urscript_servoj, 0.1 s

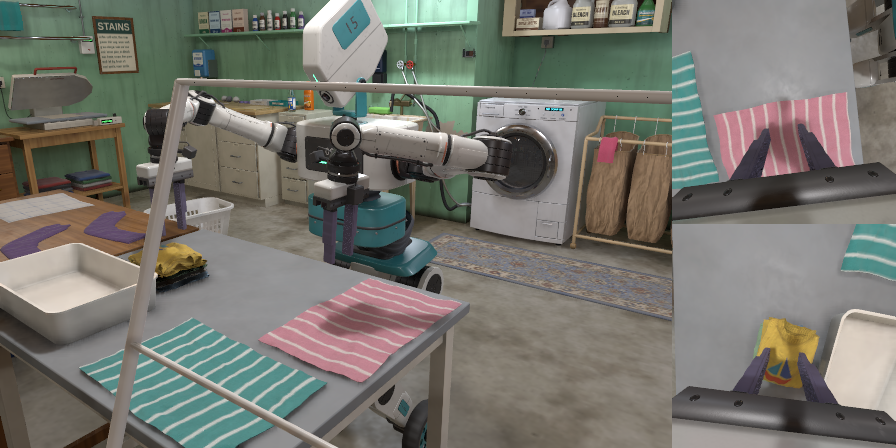R joints 119 28 -115 74 -63 87 -53, 545 -194 143, 0 0 -100, 100 4 0, 51. L joints 110 55 -93 105 -72 96 -40, 432 247 140, -1 -9 -100, -100 1 0, 51. Torso joints 214. Base. Camera 1289 941 553, -74 -60 -30, -63 78 -1
servoj([2.0696, 0.4903, -2.0089, 1.2859, -1.1002, 1.5259, -0.9223]) # right
rq_move(153) # right
servoj([1.9142, 0.9676, -1.6224, 1.8351, -1.2616, 1.6792, -0.6920]) # left
rq_move(153) # left
set_torso([0.214])
set_base([0.000, 0.000, 0.0000])

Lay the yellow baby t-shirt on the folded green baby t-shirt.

servoj([2.0496, 0.4605, -2.0052, 1.2661, -1.1026, 1.5136, -0.9119]) # right
rq_move(147) # right
